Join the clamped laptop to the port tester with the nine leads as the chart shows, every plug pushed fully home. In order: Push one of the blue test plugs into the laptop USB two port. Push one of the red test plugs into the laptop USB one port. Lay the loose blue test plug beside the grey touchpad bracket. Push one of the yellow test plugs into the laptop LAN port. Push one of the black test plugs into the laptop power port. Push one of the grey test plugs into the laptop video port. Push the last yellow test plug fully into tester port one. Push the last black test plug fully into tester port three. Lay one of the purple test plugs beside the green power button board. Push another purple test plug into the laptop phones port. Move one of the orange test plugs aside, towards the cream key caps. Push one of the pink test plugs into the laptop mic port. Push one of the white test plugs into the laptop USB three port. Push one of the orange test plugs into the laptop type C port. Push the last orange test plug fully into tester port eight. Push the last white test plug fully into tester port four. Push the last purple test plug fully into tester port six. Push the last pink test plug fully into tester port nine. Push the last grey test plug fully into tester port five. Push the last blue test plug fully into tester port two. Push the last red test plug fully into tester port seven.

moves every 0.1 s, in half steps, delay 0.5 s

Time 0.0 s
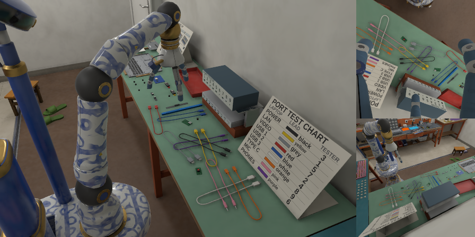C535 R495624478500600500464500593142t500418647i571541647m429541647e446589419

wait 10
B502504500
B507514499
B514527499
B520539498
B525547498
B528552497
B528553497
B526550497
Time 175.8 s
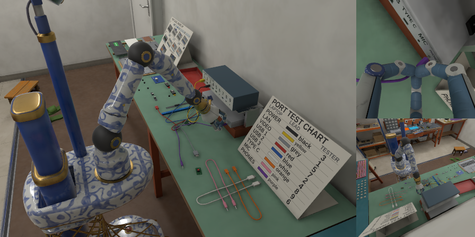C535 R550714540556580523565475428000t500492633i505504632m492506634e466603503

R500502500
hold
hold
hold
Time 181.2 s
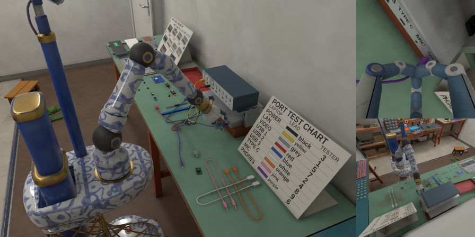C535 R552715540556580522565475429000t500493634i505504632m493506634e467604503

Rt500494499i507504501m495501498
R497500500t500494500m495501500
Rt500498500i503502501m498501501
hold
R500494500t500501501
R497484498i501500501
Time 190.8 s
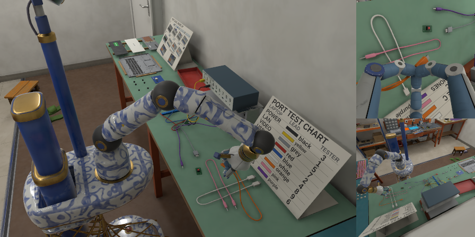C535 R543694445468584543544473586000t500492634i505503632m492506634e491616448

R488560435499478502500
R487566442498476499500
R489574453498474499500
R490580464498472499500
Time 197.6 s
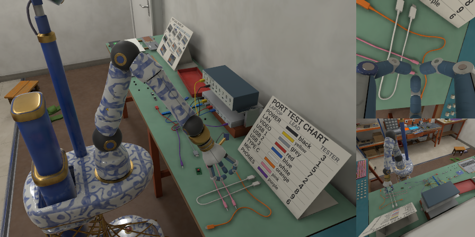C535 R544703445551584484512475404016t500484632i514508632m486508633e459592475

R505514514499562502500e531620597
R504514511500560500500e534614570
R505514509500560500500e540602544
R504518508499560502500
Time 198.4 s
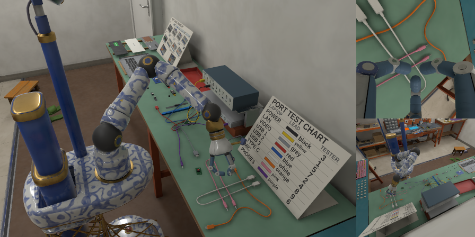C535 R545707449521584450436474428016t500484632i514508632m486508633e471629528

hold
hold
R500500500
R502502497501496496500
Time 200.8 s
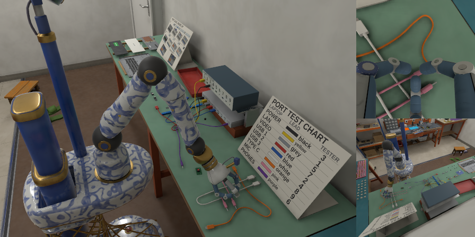C535 R552721436560572466443509418016t500484632i514508632m486508633e481603464

R507498511493510515500m486505507
R507496508493512515500m484505508e501624632
R503502502491514518500m486503506e504612589
R503508500491514518500m488501505
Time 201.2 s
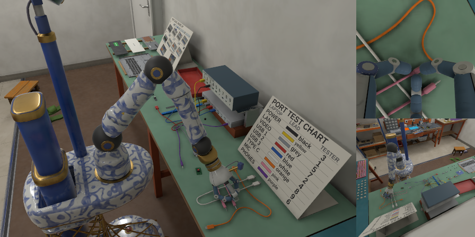C535 R550727434545580460436497423012t500484632i514508632m492506630e485607479

R502510497492514517500m489500504
R502510497496510512500m489499504
Rm489499504
R498508499m490498504
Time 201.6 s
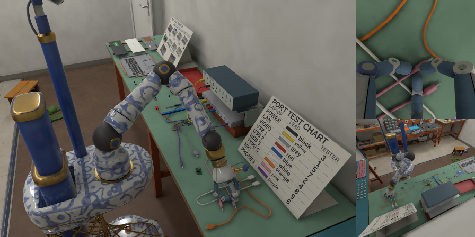C535 R549728435529584454431485429014t500484632i514508632m490509631e487630515

Rt500499501
Rt500500501
Rt500504501i496498500m501496501
R500506500m503497500
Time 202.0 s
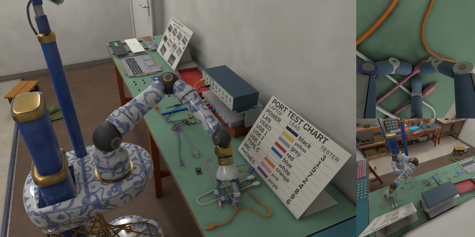C535 R549728434515584448428474436016t500485632i514508632m487510632e489644522

Rt500505500i496497500m503496500
Rt500505500i500499500m504496500
Rt500505500i501500500m504496500
Rt500499500m504496500
Rt500499500m504496500
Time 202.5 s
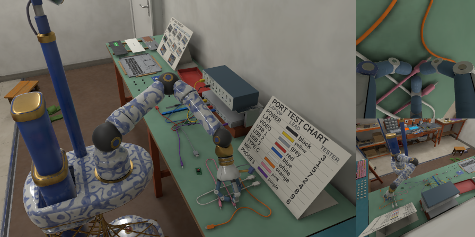C535 R549728434515585449428474436016t500484632i514508632m486509633e489644522

Rt500501500i499500500m500498499
Rt500505498i495498497m504496496
hold
hold
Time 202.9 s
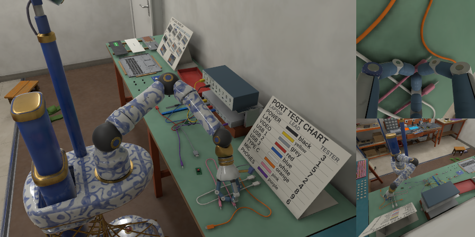C535 R549728434514584448427473436007t500490633i511507632m491507633e489644522

hold
R501500498t500505497i497498499m505495496
R501494498m506495495
R501486498t500506496i496497498m507494494
R500478500i496497498m508494494
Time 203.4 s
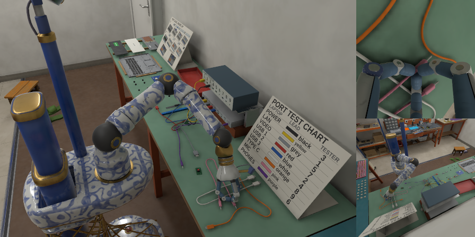C535 R549729434514584448427473437004t500491633i509506631m492506633e489644522

R500476500t500507495i496497497m508493493
R500476500i495497497m509493492
R500482500t500508495m510492492
R500492500t500509494i494497496m511492491
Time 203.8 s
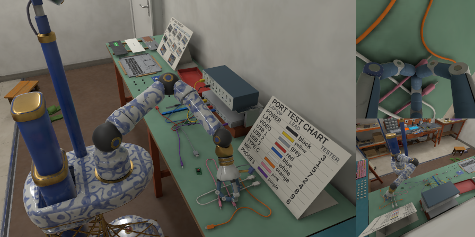C535 R549728434514584448427473437003t500491633i507505630m492506633e489644522

hold
Rt500510493i493496494m512491489
hold
R503494490t500511492i491495493m513490488
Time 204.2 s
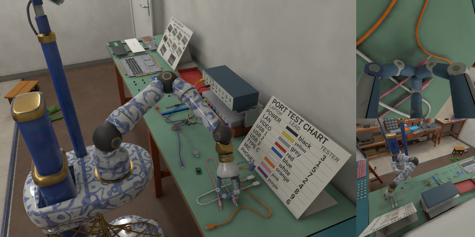C535 R549724434514584448427473437001t500491633i506504629m492506633e488642522

R508484473500502500500i491494493m514489487
R514474453500504500500
R518466435497506500500t500512491i490493492m515488486
R521462425i489493491m516488485
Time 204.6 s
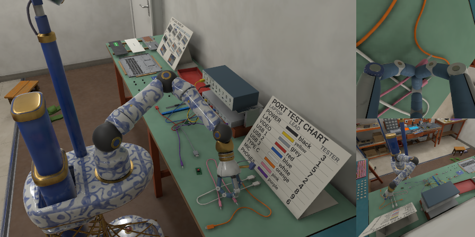C535 R549723434514584448427473437001t500492633i506504629m493507633e487642522

R523460422t500513490i488493490m517488484e536494447
R525458423500502500500
R526458421t500514489i487492489m518487483
R526456424
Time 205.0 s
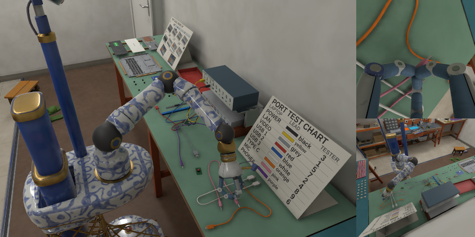C535 R551720429514584448427473438001t500492633i506504629m493507633e490641519

R524450427498498499500t500515488i486491487m519486481
R521440438497496498500t500515489i487492488m518487482
R518428448497492498500
R511418460495490496500
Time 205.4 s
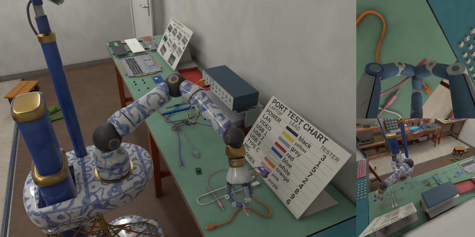C535 R555712413512584447425472440000t500492633i506504630m493507633e498640508

R504414475494488498500m519486482
R499410492492488497500e480464500
R497408500492486497500i486491488
R496410505492486497500t500515488
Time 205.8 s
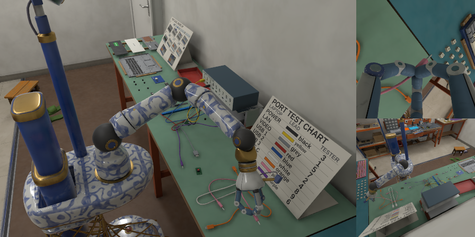C535 R560702398512584446426472439000t500492633i505504630m493507633e502637495

R493410505494486498500m519486481
R494408508494486498500i486491487
R492408507492486497500
R495410506492486497500
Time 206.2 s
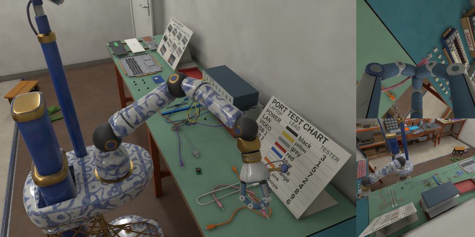C535 R562684393518581445430471435000t500493633i506504630m493507634e500629491

R493414505494488498500
R495426506494488498500e477476497
R496442505495490496500
R499464502
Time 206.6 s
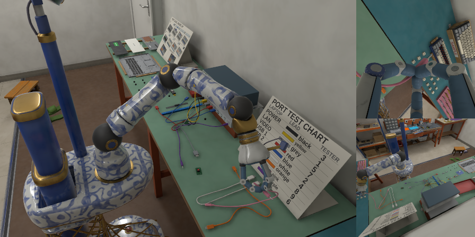C535 R561665394525578443437469429000t500492633i506504630m493507634e493619492

R500484500
hold
hold
hold
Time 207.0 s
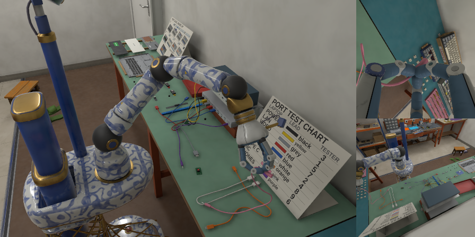C535 R560647395532575442443467425000t500492633i506504630m493507634e486612492

hold
hold
hold
hold
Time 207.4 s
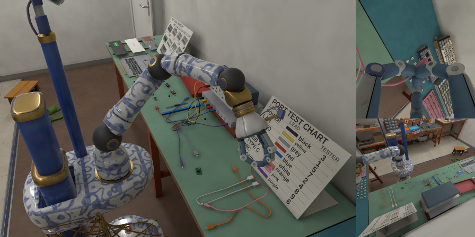C535 R560642395534574442444467424000t500492633i506504630m493507634e485611491

R495480506497496500500
R490456513496490499500
R485430519495486496500
R483412522495482496500
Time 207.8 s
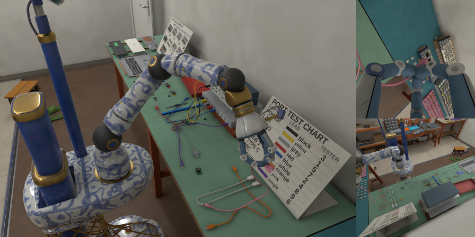C535 R560642395534574442444467424000t500492633i506504630m493507634e485611491

R482406526494480495500
R481404528494480495500t500516487i485491486m520485480
R480404532494480495500t500518485i483490483m522484476e453470499
R479410540494478495500t500520483i481489480m524483473e453474499
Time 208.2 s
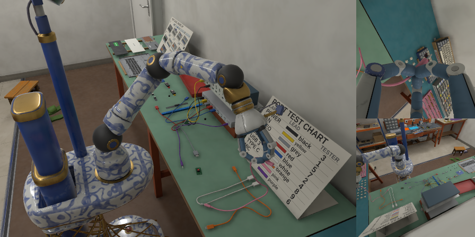C535 R559638397536573442447465423000t500492633i506504630m493507634e482609492

R481418554495474493500t500520482i480488479m525483472
R478430567497472495500
R480448578497470498500t500520482
R481464589498470499500
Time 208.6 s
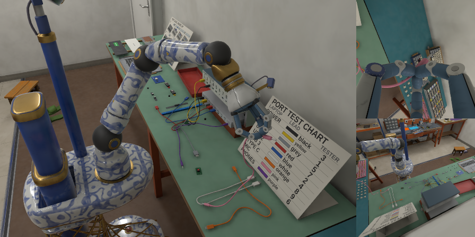C535 R556619402547569445457464418000t500492633i506504630m493507634e472601491

R483480596500470500500
R485490600502470501500
R487496601502470501500
R484498602502470501500
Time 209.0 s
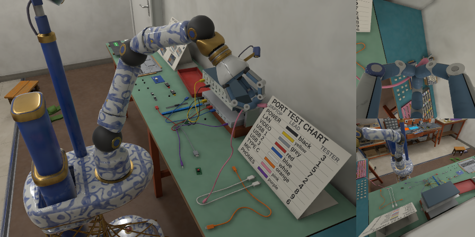C535 R552602413559565452470462412000t500493633i505504630m493507634e460596492

R484498602502468501500
R484496602502468501500
R485496600502470501500
R487498594500472500500
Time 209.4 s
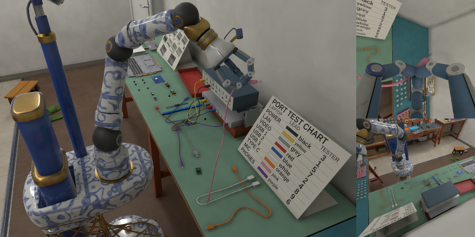C535 R549597433568564465489461409000t500493633i505504630m493507634e447594497

R490498578500476500500
R493498558502482501500
R495500529
Rt500517486i483490484m521484477
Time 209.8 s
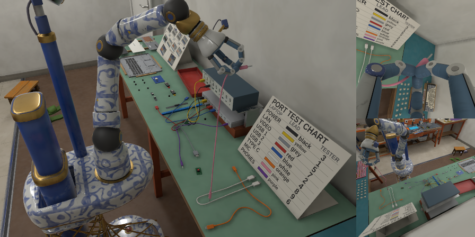C535 R546596454574564481510461408000t500493633i506504630m493507634e438595502

R499500502t500515488i486491487m519486481
hold
hold
hold
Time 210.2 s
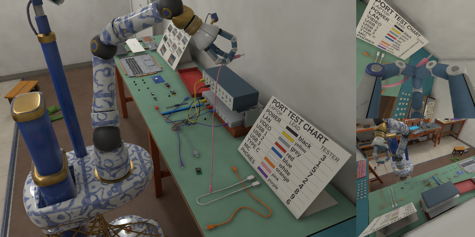C535 R544595471576564493525461411000t500493633i506504630m493507634e432596505

hold
hold
hold
hold
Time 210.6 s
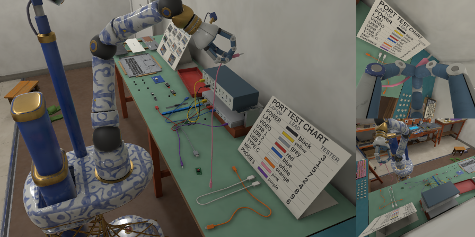C535 R544595472576565494526462411000t500493634i506504630m493507634e432596505

hold
hold
hold
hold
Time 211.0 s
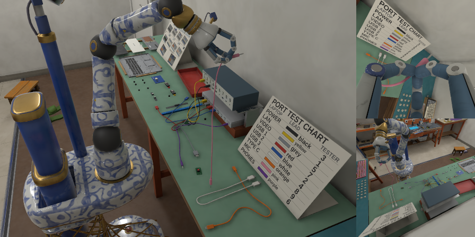C535 R544595472576565494526462411000t500493634i506504630m493507634e432596505

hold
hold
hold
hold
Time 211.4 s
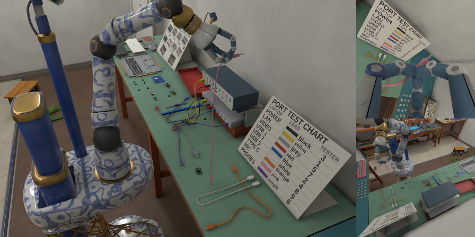C535 R544595472576565494526462411000t500493634i506504630m493507634e432596505

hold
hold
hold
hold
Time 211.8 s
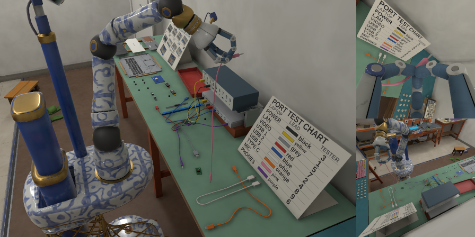C535 R544595472576565494526462411000t500493634i506504630m493507634e432596505

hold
R515502517500496500500
R531508535500494500500
R549512554500494503500
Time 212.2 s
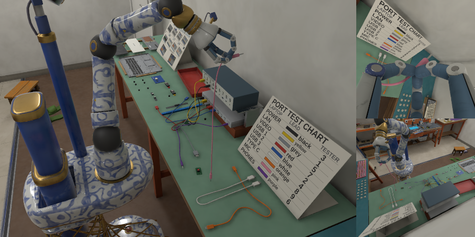C535 R544595472576565494526462411000t500493634i506504630m493507634e432596505

R556516564500492503500t500516487i484490486m520485479
R555526569500490503500t500518485i482489483m522484476
R548540565500488503500t500520483i481488480m524483473
R533554551500490503500t500521482i480488479m525482471
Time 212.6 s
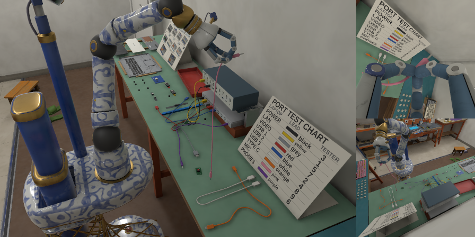C535 R545596473576565495527462411000t500493634i506504630m493507634e432596505

R517564536500490503500
R503570525500490503500
R495570516499492504500
R489572517499494504500
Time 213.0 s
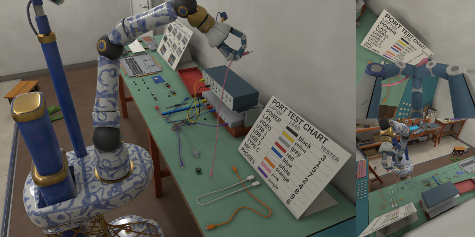C535 R556600486575567499532463413000t500493634i506504631m493507634e439596504

R484572520501494506500e476506517
R477574526501494506500t500519484i481488481m523483474
R474576530499494504500t500520481i479487478m525482470
R469576537499494504500
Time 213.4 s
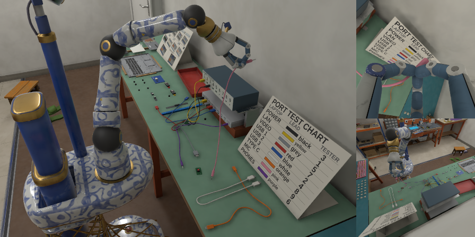C535 R560612494573568504539463416000t500493634i505504631m494508634e440597507

R465576541499494504500t500519483i481488480m524483473
R461576546501494506500t500516487i485490486m520485480
R459576549501494506500t500517485i483489484m522484477
R458578551499494504500t500517486m521484478
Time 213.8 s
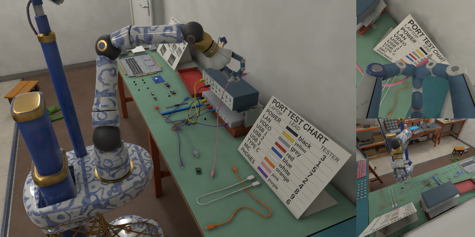C535 R557628499570571507544465417000t500493634i505504631m494508635e435598510

R458580551498494506500t500516487i485490486m519485480
R462578549499494507500
R465578549499492507500t500517486i484490485m521484478
R469578547499492507500t500518484i482489482m523483475
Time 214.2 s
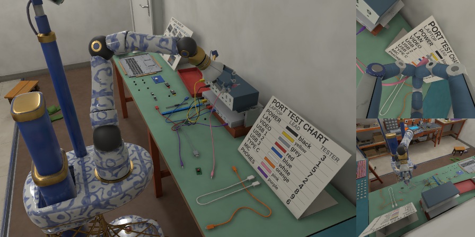C535 R550644507568572510548466420000t500493634i506504631m494507635e427600513

R470578548498492506500t500520482i480488479m524482472
R477576546501492506500t500521481i479487478m525482470e505508509
R481574546499490507500e514504508
R487574543499490507500e524502508
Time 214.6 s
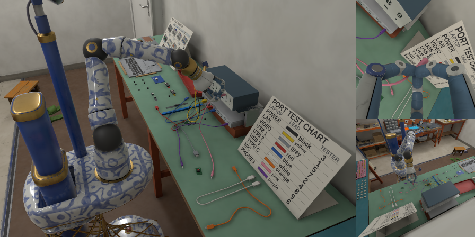C535 R542660518565575512553467422000t500493634i506504631m494507635e420603516

R490572543499490507500
R491572541499490507500
R495568539499490507500
R497558533499490507500
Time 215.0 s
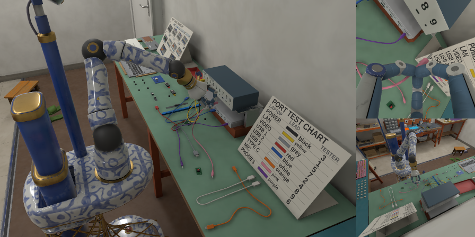C535 R536675527562577515558468425000t500493634i506504631m494507635e419605518

R497544526501492506500
R499524514
R499508504
Rt500518485i482489483m522484476
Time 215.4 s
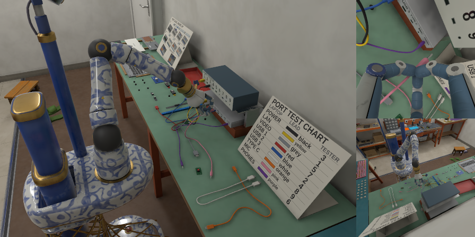C535 R533693537556580518565471430000t500493634i506504631m494507635e425606520

Rt500516487i485490486m520485480
R503500500
R510514503500502503500
R522528507501506506500
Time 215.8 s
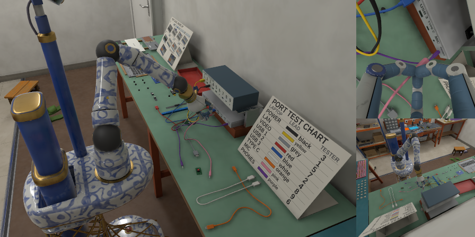C535 R533702542553583521569473433000t500493634i506504631m494507635e431608523

R534544511504508508500e538542540
R542548515504510508500e546548541
R542540515502508507500t500518485i482489483m522484476e544542532
R533524513t500519483i481488480m523483473
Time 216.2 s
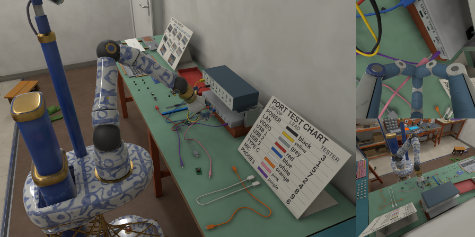C535 R533703543552583521569473433000t500493634i506504631m494507635e431608523

R519510508t500521481i479487477m525482470
Rt500520483i480488480m524482473
Rt500516487i484490486m520485479
hold
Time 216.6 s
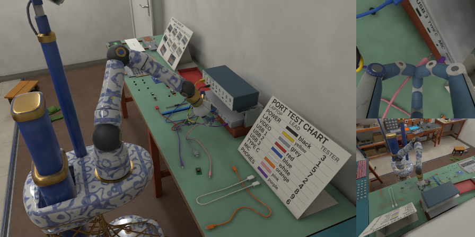C535 R539711545549585520567477429000t500493634i506504631m494507635e439615530

R500500500
R503500500501500498500
R507500501501502498500
R509500502501502498500
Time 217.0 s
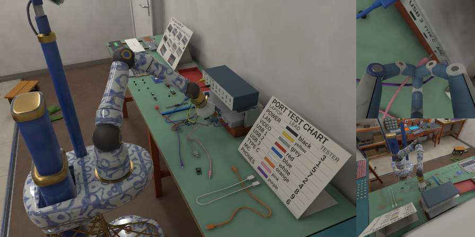C535 R544714546548585519566479428000t500493634i506504631m494507635e443619532

R509502502
R509504502
R510504500
R510502500
R510500503t500517486i483490485m521484478
